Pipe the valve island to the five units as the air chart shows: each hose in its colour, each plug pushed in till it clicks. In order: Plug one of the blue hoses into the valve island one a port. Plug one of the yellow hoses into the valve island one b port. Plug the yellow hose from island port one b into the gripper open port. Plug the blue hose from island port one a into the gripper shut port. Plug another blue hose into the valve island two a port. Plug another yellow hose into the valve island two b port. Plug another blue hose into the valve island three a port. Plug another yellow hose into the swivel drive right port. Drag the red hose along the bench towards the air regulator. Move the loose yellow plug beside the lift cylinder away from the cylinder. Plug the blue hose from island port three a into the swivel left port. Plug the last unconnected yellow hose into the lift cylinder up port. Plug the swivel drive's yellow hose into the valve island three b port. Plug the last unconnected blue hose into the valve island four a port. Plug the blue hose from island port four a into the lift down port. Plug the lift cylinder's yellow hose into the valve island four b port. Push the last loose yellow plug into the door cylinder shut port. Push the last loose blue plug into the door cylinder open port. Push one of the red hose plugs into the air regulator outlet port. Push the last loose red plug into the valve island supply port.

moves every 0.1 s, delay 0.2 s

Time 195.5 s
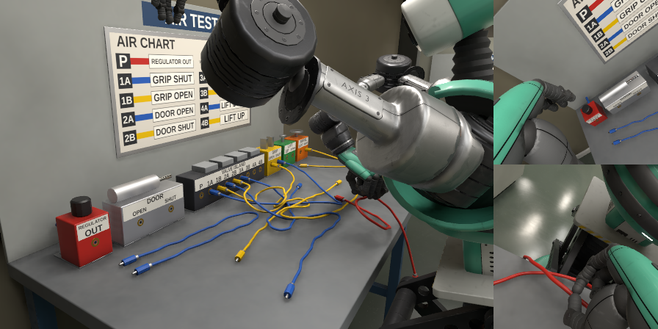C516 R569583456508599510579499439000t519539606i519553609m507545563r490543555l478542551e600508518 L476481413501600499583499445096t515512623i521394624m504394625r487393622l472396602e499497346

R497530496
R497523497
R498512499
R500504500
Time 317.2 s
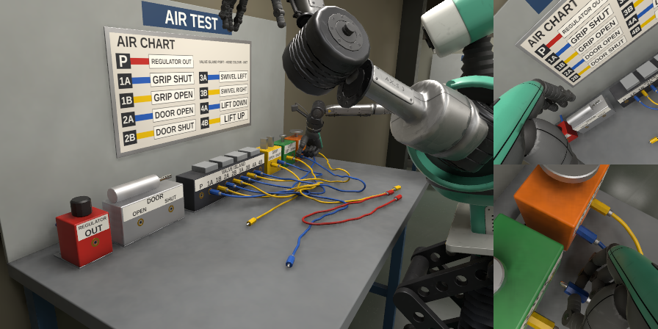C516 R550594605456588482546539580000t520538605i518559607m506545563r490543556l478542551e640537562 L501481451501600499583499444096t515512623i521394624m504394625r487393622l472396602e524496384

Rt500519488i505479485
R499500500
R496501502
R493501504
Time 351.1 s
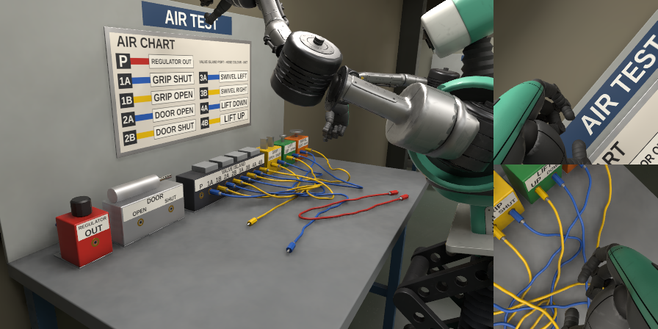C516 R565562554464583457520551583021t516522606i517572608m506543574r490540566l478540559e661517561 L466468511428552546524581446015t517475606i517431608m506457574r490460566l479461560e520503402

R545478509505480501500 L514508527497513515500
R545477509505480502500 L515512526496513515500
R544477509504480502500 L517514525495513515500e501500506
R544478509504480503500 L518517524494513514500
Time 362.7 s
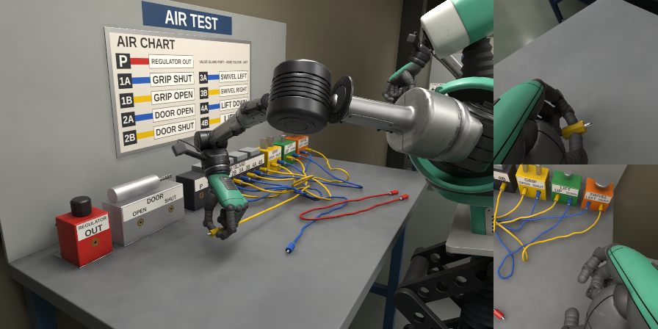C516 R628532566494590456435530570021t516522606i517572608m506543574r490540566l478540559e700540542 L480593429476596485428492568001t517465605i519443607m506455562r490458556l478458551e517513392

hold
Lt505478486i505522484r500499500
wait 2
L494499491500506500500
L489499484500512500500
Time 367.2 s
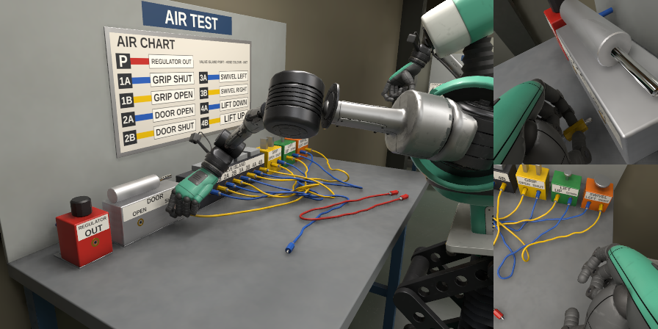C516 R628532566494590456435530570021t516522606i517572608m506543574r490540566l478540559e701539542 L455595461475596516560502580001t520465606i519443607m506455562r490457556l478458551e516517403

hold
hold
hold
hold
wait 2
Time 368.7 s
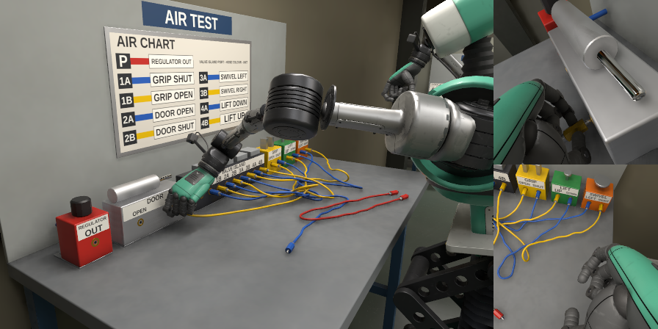C516 R628532566494590456435530570021t516522606i517572608m506543574r490540566l478540559e701539542 L453596463475596516560502580001t520465606i519443607m506455562r490457556l478458551e516519406

hold
hold
hold
hold
Lt499478485i505522483
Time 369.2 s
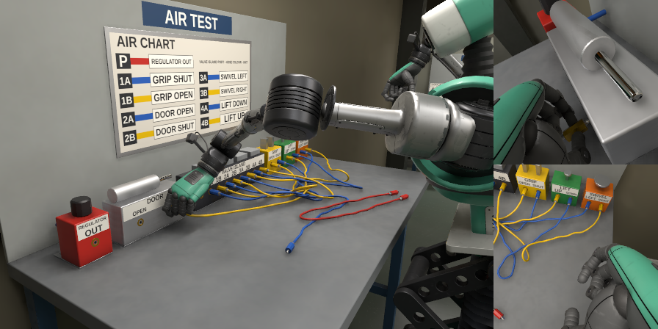C516 R628532566494590456435530570021t516522606i517572608m506543574r490540566l478540559e701539542 L452596463475595516560502580001t520465606i519444607m506455562r490457556l478458551e516519406

hold
L497499499
L496499499
L495498501
L493499502
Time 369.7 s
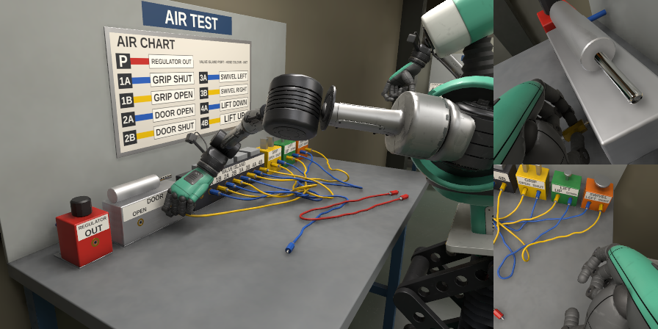C516 R628532566494590456435530570021t516522606i517572608m506543574r490540566l478540559e701539542 L452596463475596516560502580001t518465606i519443607m506455562r490457556l478458551e516519406

L492499503
L491499504
L491499504
hold
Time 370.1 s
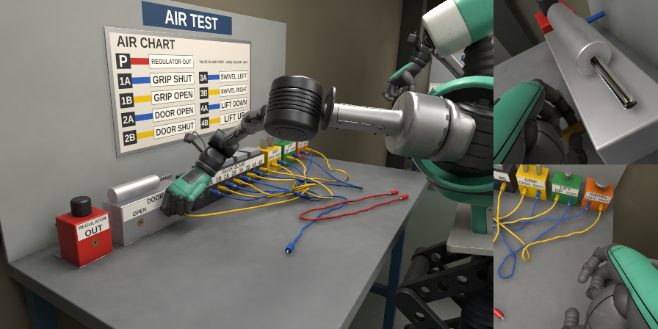C516 R628532566494590456435529570021t516522606i517572608m506543574r490540566l478540559e701539542 L451595464475596516559502580001t516465606i519443607m506455562r490457556l478458551e516519407

Lt506478485i505522484
L495500502500501499500
hold
hold
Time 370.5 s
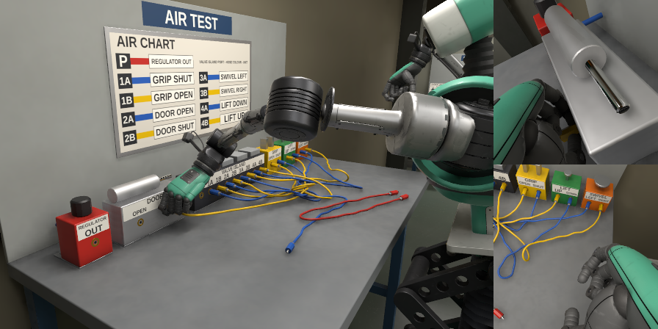C516 R628532566494590456435529570021t516522606i517572608m506543574r490540566l478540559e701539541 L450595464475595516559502580001t514465606i519443607m506455562r490457556l478458551e516520409

L497500500t503486492i503514492
L499500499t500497499i500503499
Lt500501500i500499500
L499501498t500501499
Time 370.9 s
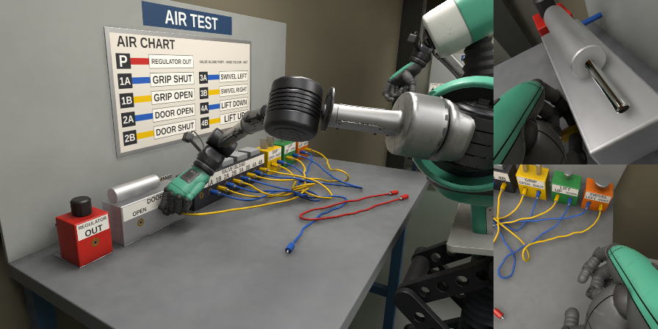C516 R628532566494590456435529570021t516522606i517572608m506543574r490540566l478540559e701539541 L450595465475596516560502580001t516465606i519443607m506455562r490457556l478458551e516520408

L503501497t500502499i500499499
L507501494t500502500i500498500
L511500492t499507501i499492500m500501503r500502502l500501502
L512499492t500507501m500501506r500503504l500501503
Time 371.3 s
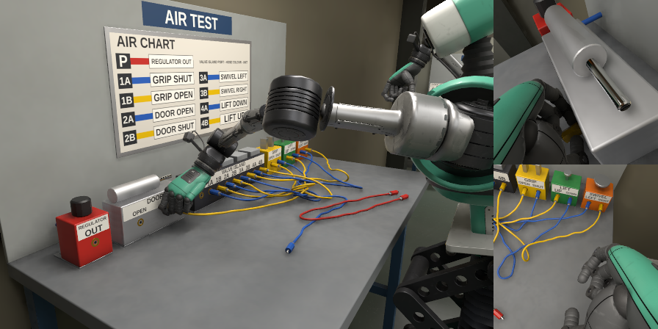C516 R628532566494590456435530570021t516522606i517572608m506543574r490540566l478540559e701539542 L450595464476596517560502580005t516468606i518441607m506455562r490457556l478458551e516519408

L512499494t501507500r500502507l501502506
L510500495t502500499m500500506l501501503
L506500497t501497499m500500506r500500503
Lm500500505r500500502l500500502
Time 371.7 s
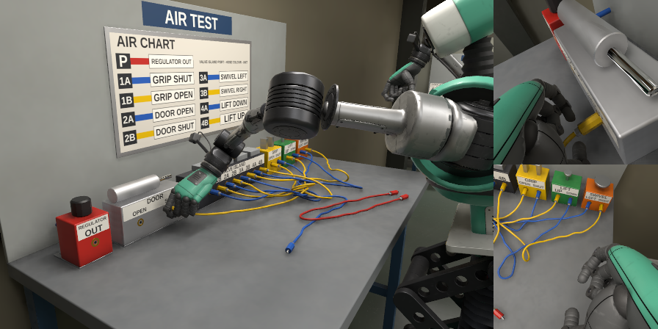C516 R628532566494590456435530570021t516522606i517572608m506543574r490540566l478540559e701539542 L455595461476596516560502580015t516476607i517434608m506457567r490460560l478459554e516518403

Lr500500502
Lr500500502
Lt500498500i500503500m500500501r500500502l501501503
Lt500496500i500505500
L500500500500500501500
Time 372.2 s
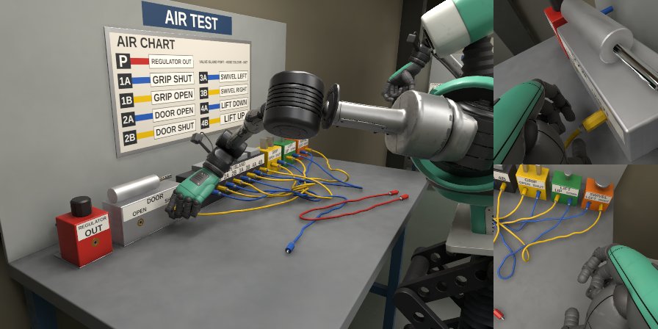C516 R628532566494590456435530570021t516522606i517572608m506543574r490540566l478540559e701539542 L456595461476596516560502580013t517473606i517433608m506457574r490459564l478460557e516517402

Lt501497500i501505500
L500500500501500501500i501505500
Lt500498500i500505500
Lt500497500i500505500
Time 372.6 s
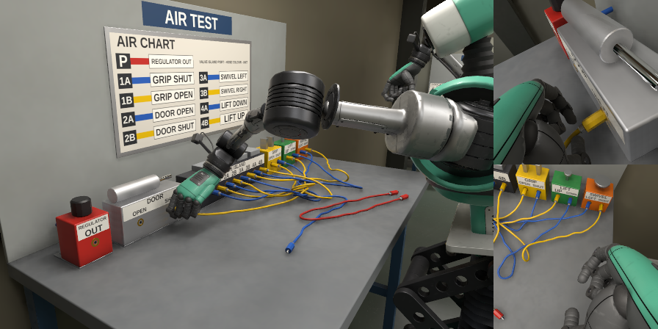C516 R628532566494590456435530570021t516522606i517572608m506543574r490540566l478540559e701539542 L456595461475595516560502580007t517469606i518437608m506457574r490460566l479461560e516517402

L500500499500500501500t500497500i501505500
L500500499t500496500i501505500
Lt500496500i501505500
L499500499501500500500t500496500i500505499
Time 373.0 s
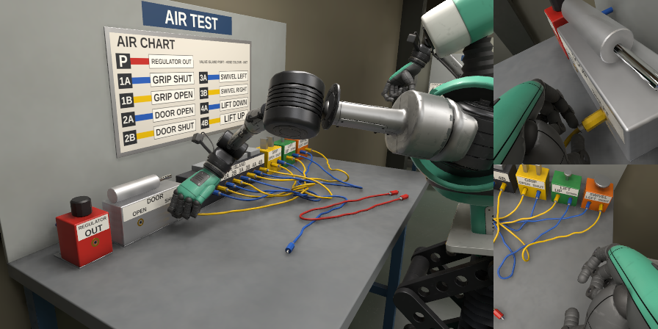C516 R628532566494590456435530570021t516522606i517572608m506543574r490540566l478540559e701539542 L456595461474595517560502580001t518467607i519444608m506457574r490460566l479461560e516517402

L499500500t500496497i500504497l500500499
L498500501t501489494i502510493m500500497r500500497l500500498
L496500503t502487492i503512491l500500497
L495499504t502486493i503513492m500500497r500500497l501500497
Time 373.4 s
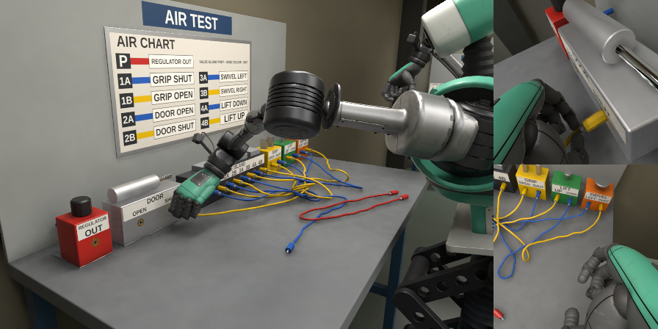C516 R628532566494590456435530570021t516522606i517572608m506543574r490540566l478540559e701539542 L456595461474595518560502580000t517466607i519447609m506457574r490460566l479461560e516517401

L493499505t502484491i503514490m500500497r500500497
L491499506t503482490i504516489m500500497r500500497l501499497
Lt503480488i504518487m500500497r500500497
Lt504478486i505520485m500500497r500500497l500500498
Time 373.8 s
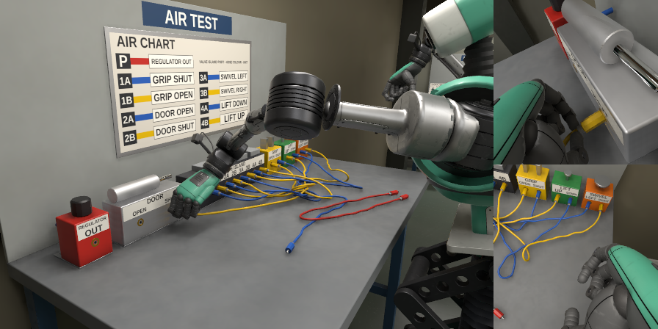C516 R628532565494590456435529570021t516522606i517572608m506543574r490540566l478540559e701539542 L456596461474595518560502580000t517464606i519448607m507457571r490460562l479461556e516518402

Lt504476484i505522483m500500497r500499497l500500498
Lm500500497
L493499505m500500497r499499498l500499498
L498499502
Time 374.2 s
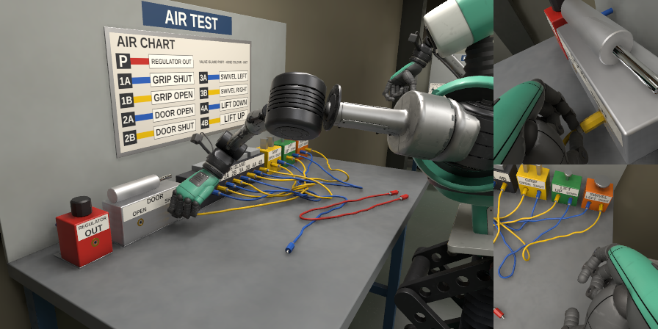C516 R628532565494590456435529570021t516522606i517572608m506543574r490540566l478540559e701539541 L455596461474595518560502580000t517464605i519448607m507456567r490460559l479460554e516518403

L502500498m500499498r500499498l500499499
L502500498l500499499
Lr500499499
Lr499499499
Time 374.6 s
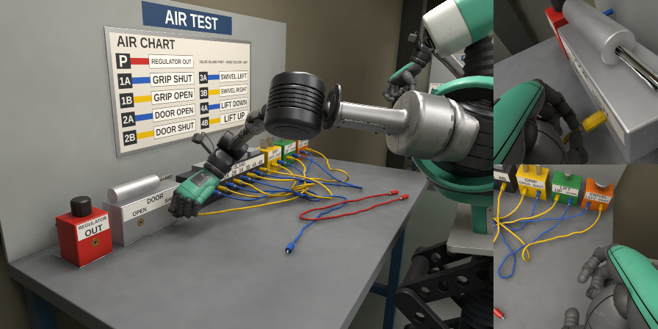C516 R628532565494590456435529570021t516522606i517572608m506543574r490540566l478540559e701539541 L456595461473595518560502580000t517464606i519448607m507456564r490459557l479460552e516518401

Li505522482
Lt504476483
L500500500
hold
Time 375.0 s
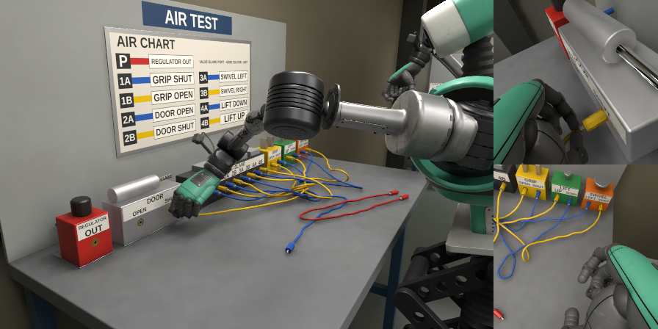C516 R628532566494590456435530570021t516522606i517572608m506543574r490540566l478540559e701539542 L456595461474595518560501580000t517464606i519449607m507455563r490457556l478459551e516518401

L501501499
hold
hold
hold
L500500499500500501500t503476484r500499500
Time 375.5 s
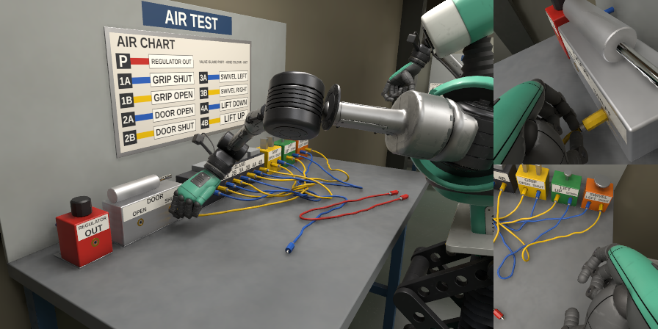C516 R628532566494590456435530570021t516522606i517572608m506543574r490540566l478540559e701539542 L456596461474595518560501580000t518464606i519449607m507455563r490457556l478459551e516518401

Lt502484490i503513489m500500502r500501502l500501501
L500500499501500501500t500499498i499495498m500501507r500501504l501501503
L501498499t500511501i498482500m500502508r500502508l501502507
L503491497t499514501i497480500m499501505r500501505l501501505
L508483494499501500500t499515501i498484501m499500502
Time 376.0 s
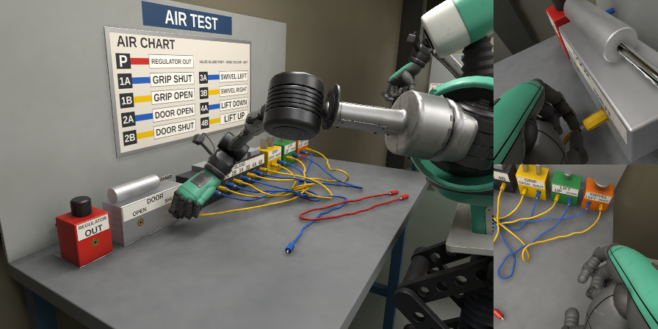C516 R628532566494590456435530570021t516522606i517572608m506543574r490540566l478540559e701539542 L456596461473594518559502580000t517464605i519447607m507456565r490458558l478459552e516518401

L517476488t499508500i499494500m500499504r500500502l500500502
L526473483500499499500t500501500
L534475479500494499500i500501500r500500502l500500502
L536480480500489500500r500500502
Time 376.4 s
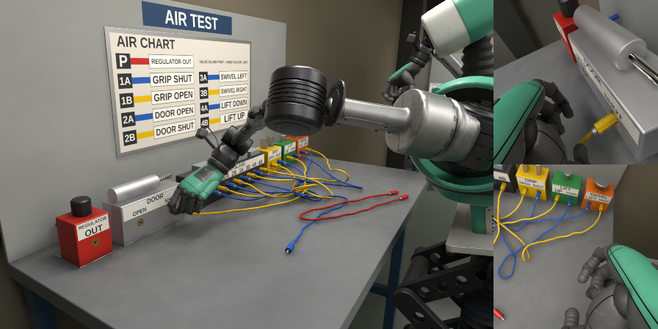C516 R627532566494590456435530570021t516522606i517572608m506543574r490540566l478540559e701539542 L460590458473594518560502580023t517480607i517427607m506457572r490459563l479461557e516514396

L531489486500484500500
L523497492501481500500
L518502496501480500500
L516502497500480500500
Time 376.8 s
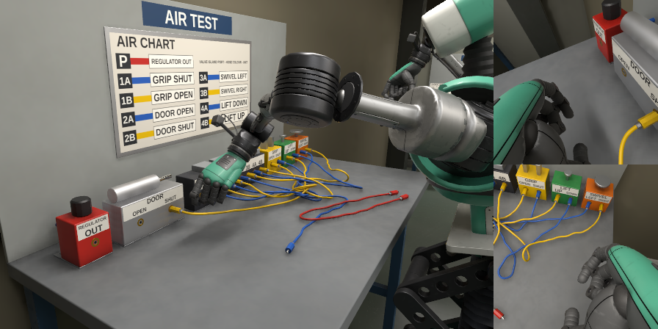C516 R628532566494590456435529570021t516522606i517572608m506543574r490540566l478540559e701539542 L473582450470594515549502587021t517478607i517428607m507456574r490459566l478461559e518510388

L516502497500480500500
L516503496501480501500
L516502496501480501500
L516502497500480500500
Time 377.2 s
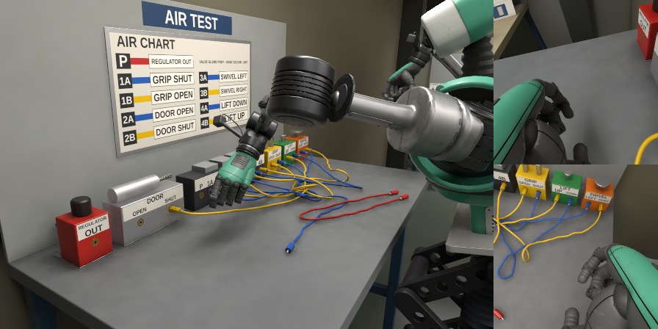C516 R628532566494590456435530570021t516522606i517572608m506543574r490540566l478540559e701539542 L480582448467594506522502597021t517478607i517428607m507456574r490459566l478461559e517512393

L516502497500480500500e501495512
L516502497500480501500e502492512
L516501496500480501500
L516503496500480500500
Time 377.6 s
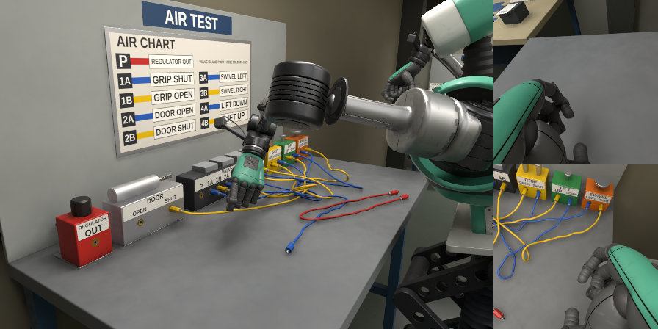C516 R627532566494590456435530570021t516522606i517572608m506543574r490540566l478540559e701539541 L487583446465594497494501600021t517478607i517428607m507456574r490459566l478461559e517512397

L515502496500480500500e501497506
L514502497500480501500e502493506
L515501497500480501500
L515502496500480501500
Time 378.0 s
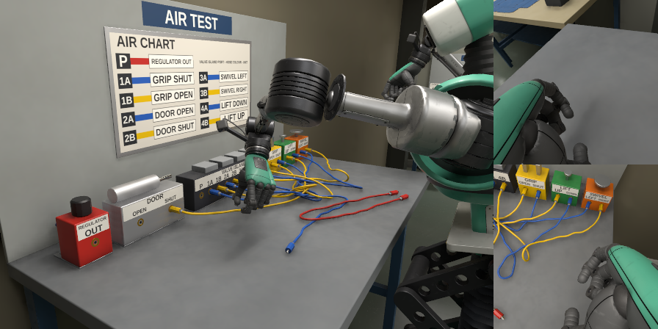C516 R628532566494590456435530570021t516522606i517572608m506543574r490540566l478540559e701539541 L493584444466593486465501594021t517478607i517428607m507456574r490459566l478461559e517512401

L515501496500480500500
L515503496500480500500
L515502496500480500500
L514502496500480501500
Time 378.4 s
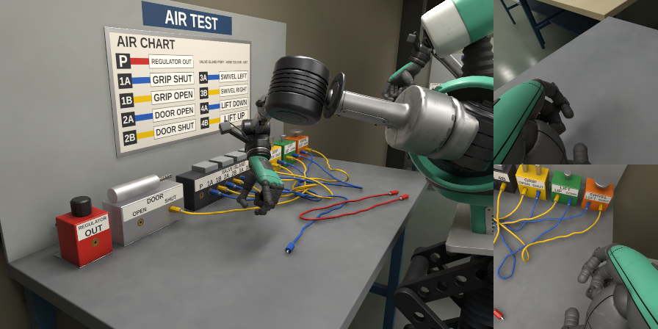C516 R628532566494590456435529570021t516522606i517572608m506543574r490540566l478540559e701539542 L500585442470592476440501580021t517478607i517428607m507456574r490459566l478461559e517512402

L514502496500480501500
L515503496500480500500
L515502495500480500500
L517503494500481500500e500500489
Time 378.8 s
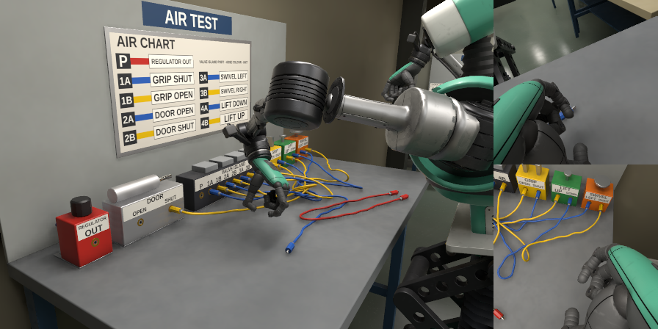C516 R628532566494590456435530570021t516522606i517572608m506543574r490540566l478540559e701539541 L506585441476592468420500560021t517478607i517428607m507456574r490459566l478461559e516514399

L523509493500483500500
L529514491500487500500e499509484
L528516491500493500500
L521513493500497500500
